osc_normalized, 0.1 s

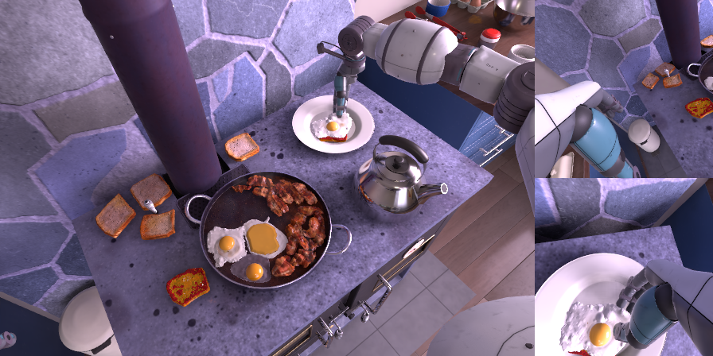R 859 -438 53, -40 42 -81, 56 -58 -58, 25, tips 21 35 153, 33 81 155, 9 81 154. L 515 481 334, 0 0 -100, -100 0 0, 119, tips 21 14 152, 30 -130 154, 6 -130 154. Base. Camera 268 185 839, 52 -28 -80, -56 -82 -7

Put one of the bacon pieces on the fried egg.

[0.020, -0.022, 0.023, -0.010, -0.011, -0.007, 0.58, 0.000, 0.000, 0.000, 0.000, 0.000, 0.000, 0.000, 0.000, 0.000, 0.000, 0.000, 0.000, 0.000, 0.000, 0.000, -1.00, 0.000, 0.000, 0.000, 0.000, 0.000, 0.000, 0.000, 0.000, 0.000, 0.000, 0.000, 0.000]
